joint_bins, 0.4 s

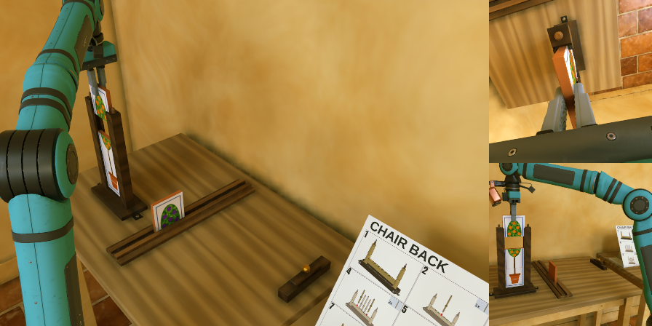R joints -59 15 67 0 98 -36, 436 634 375, 0 -1 -100, -100 -9 0, 12. Camera 56 -557 911, 49 68 -55, 81 -59 0

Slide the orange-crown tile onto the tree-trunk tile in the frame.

128 126 146 129 112 128 0
